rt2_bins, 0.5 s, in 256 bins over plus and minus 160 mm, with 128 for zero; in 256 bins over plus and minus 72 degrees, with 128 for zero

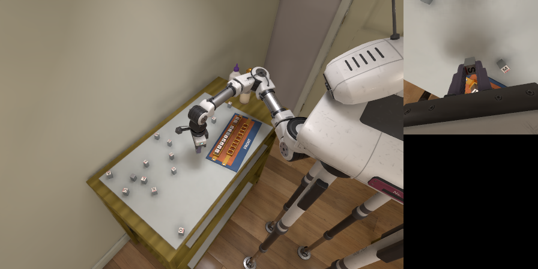R 611 177 93, 0 0 -100, 81 -58 0, 19. Base. Camera 191 680 967, 40 -51 -76, -78 -63 1

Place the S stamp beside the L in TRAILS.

0 124 23 135 127 128 158 254 128 128 128
